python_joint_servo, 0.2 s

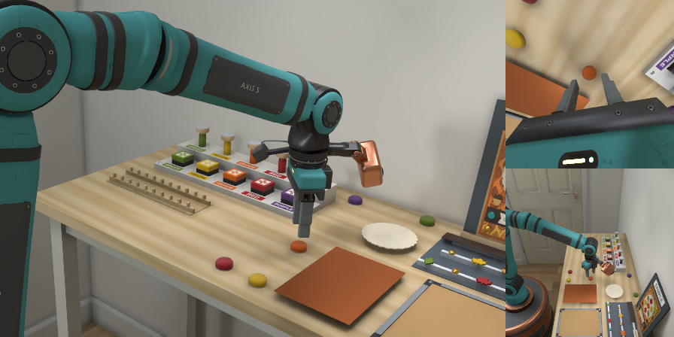R joints 13 4 107 0 69 36, 664 -133 853, 0 1 -100, 75 66 0, 43. Base. Camera -275 -630 1380, 78 51 -37, 56 -83 5
arm.servo_j([0.219, 0.070, 1.861, 0.006, 1.212, 0.624])
arm.gripper.move(0.043)
base.move(0.000, 0.000, 0.000)

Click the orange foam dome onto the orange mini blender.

arm.servo_j([0.218, 0.072, 1.870, 0.000, 1.201, 0.624])
